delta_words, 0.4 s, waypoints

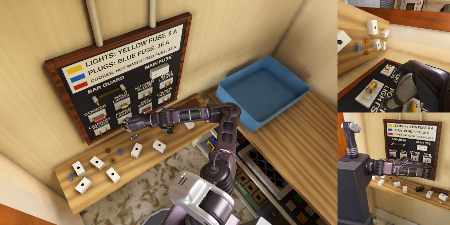R -108 891 530, -54 55 64, -74 5 -67, 45, tips 12 0 104, 13 78 105, 6 37 62, -8 34 55, -18 33 49. Base. Camera 1906, 7 83 55, 100 -8 0

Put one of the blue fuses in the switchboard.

R right 12 down 162 away 17 tipnear 21 ccw 1 tipright 16 open 1t500499500i500500500m500500500r500500500l501499501
